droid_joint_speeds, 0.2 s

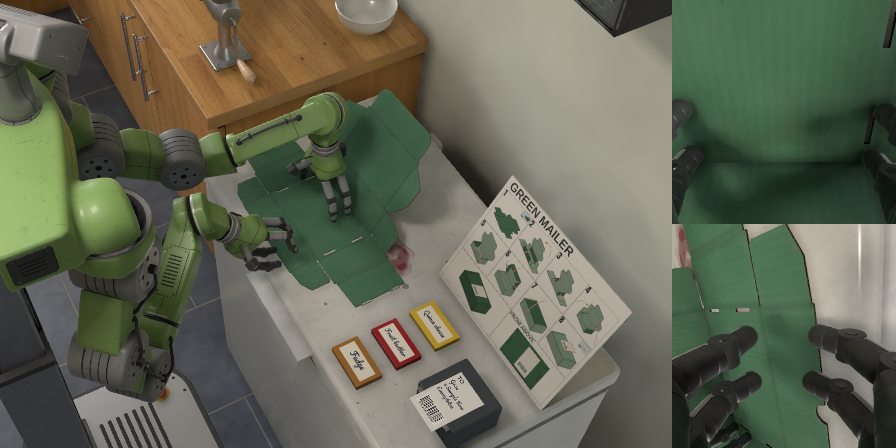R joints -45 -30 39 107 0 -105 -101, 434 -34 45, 67 -10 -74, -73 10 -68, 33, tips 19 -25 147, 18 24 146, -18 21 146, -18 -25 147. L joints -12 27 25 55 49 -134 -28, 601 84 15, 2 0 -100, -1 100 0, 122, tips 19 68 146, 18 -70 146, -18 -68 146, -18 67 147. Torso joints 704. Base. Camera -56 -1093 1623, 31 53 -79, 88 -48 2

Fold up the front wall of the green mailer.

[0.29, -0.15, -0.20, 0.12, 0.09, 0.77, -0.96, 0.74, 0.000, 0.000, 0.000, 0.000, 0.000, 0.000, 0.000, 0.000, 0.000, 0.000, 0.000, 0.000, 0.00, 0.00, 0.00, 0.00, 0.00, 0.00, 0.00, 0.15, 0.000, 0.000, 0.000, 0.000, 0.006, 0.003, 0.000, 0.000, 0.000, 0.000, 0.000, 0.000, 0.000, 0.000, 0.000, 0.00]
